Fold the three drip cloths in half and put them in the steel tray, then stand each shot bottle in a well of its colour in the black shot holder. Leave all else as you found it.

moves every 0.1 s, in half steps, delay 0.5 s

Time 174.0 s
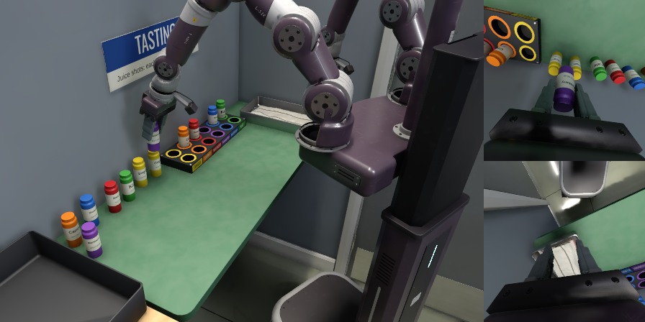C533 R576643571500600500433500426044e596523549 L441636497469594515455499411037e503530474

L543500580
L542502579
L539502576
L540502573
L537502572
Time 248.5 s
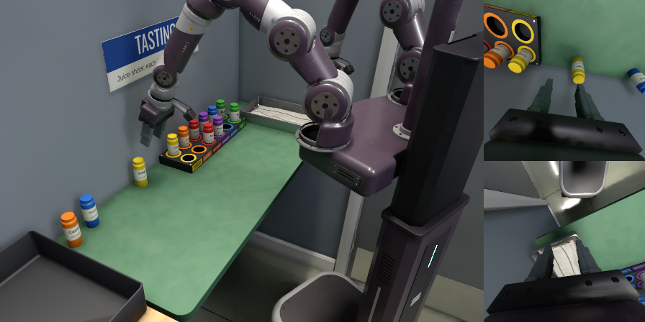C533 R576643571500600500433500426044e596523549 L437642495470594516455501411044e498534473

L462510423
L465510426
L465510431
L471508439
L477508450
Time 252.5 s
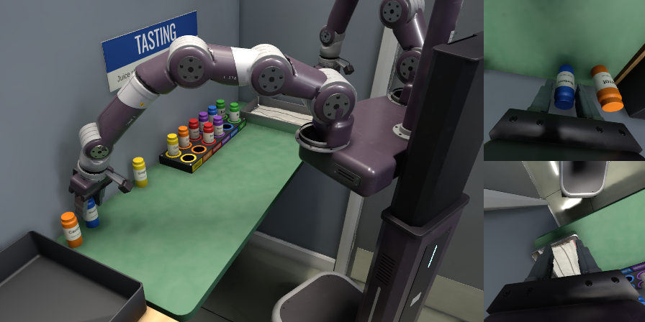C533 R576643571500600500433500426044e596523549 L406665447470594515455500411044e477567446

L502496499500500500495
hold
hold
L504498499500500500495
hold
L503498500500500500495
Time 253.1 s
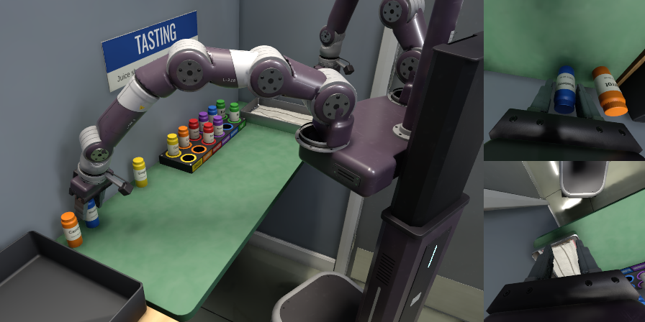C533 R576643571500600500433500426044e596523549 L405666447470594515455500411044e477569446

hold
hold
hold
hold
hold
hold
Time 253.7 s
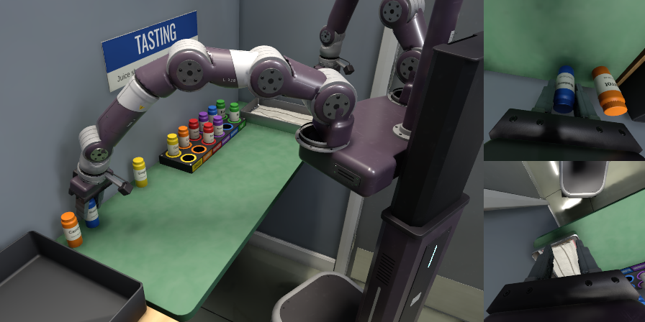C533 R576643571500600500433500426044e596523549 L405666447470594515455500411036e477569446

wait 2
L503496500
L503494500
L502492499
L502490499
L502488499
L503488500
L503488500
L504488499
L504482499
L504474499
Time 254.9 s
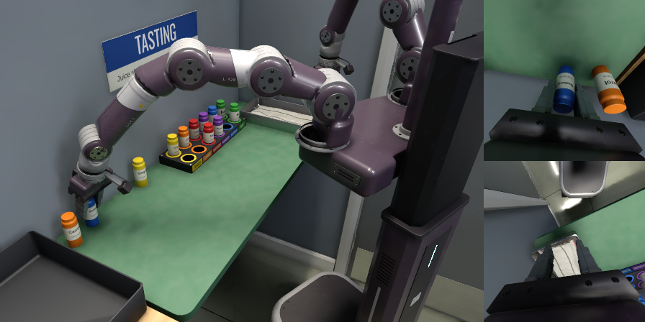C533 R576643571500600500433500426044e596523549 L405665447470594515455500411036e477568446

L504466499
L504460499
L506452498
L513446500
L524434505
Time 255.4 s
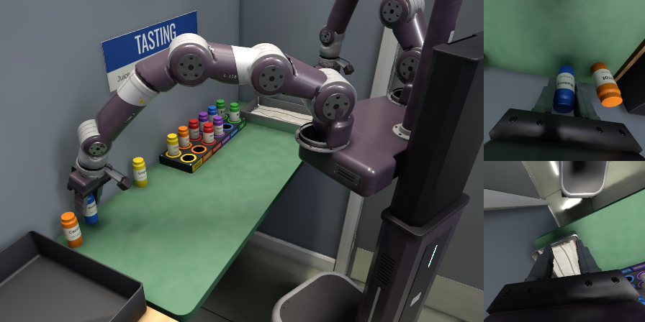C533 R576643571500600500433500426044e596523549 L405662447470594515455500411036e478566446

L535430514
L541442524
L541458534
L539478546
L539490551
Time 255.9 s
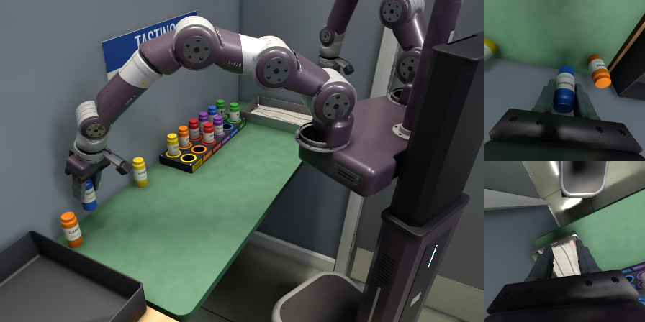C533 R576643571500600500433500426044e596523549 L407649447470594515455500411036e481557447

L539492558
L542492566
L544492572
L544494575
L546496578
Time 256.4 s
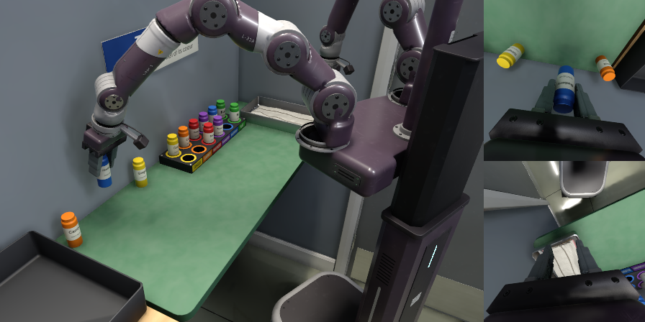C533 R576643571500600500433500426044e596523549 L417639456470594515455500411036e489543451

L547494582
L548494584503502500500
L549496585
L549496585
L548496587
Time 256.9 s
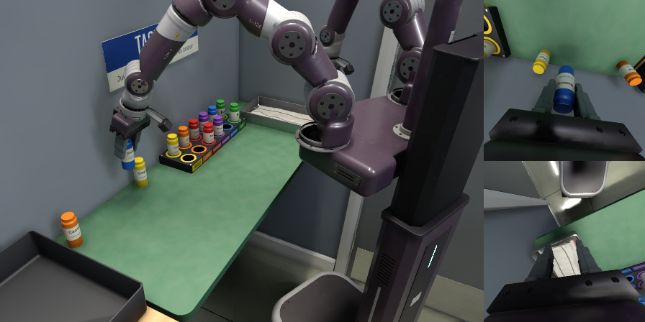C533 R576643571500600500433500426044e596523549 L428638475470594515455499411036e495536461

L548494587
L550496583
L547496579
L548498577
L549498578
